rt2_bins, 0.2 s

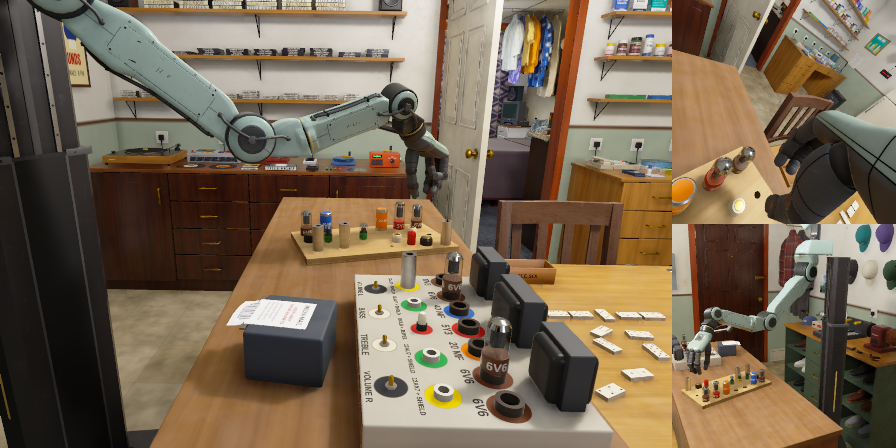R 619 538 141, 2 4 -100, 45 89 5, 38, tips 19 28 149, 31 84 150, 8 85 150, -13 48 80. Base. Camera 863 -609 388, -38 88 -29, 92 40 1

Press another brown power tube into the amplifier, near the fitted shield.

0 117 159 120 129 127 153 172 128 128 128 128 128 128 128 128 128 128 128 128 128 128 128
